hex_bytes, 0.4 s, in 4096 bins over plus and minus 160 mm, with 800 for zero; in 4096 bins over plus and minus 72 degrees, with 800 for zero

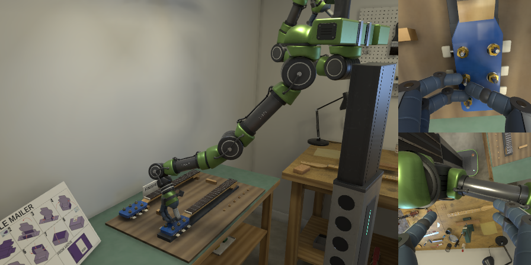R 602 -75 1617, 10 98 -15, -72 17 68, 90, tips 0 -54 146, 12 53 147, -12 53 147. L -123 759 1230, -1 100 1, 71 1 -70, 0, tips 0 9 129, 12 -11 132, -12 0 127. Base. Camera 1672, 0 27 96, 100 -1 0

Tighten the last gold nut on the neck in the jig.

8038057FF80080080048F80080080080080080080080080086B88E6B98957EF84AF0780084080C8007D280080079480F800800800
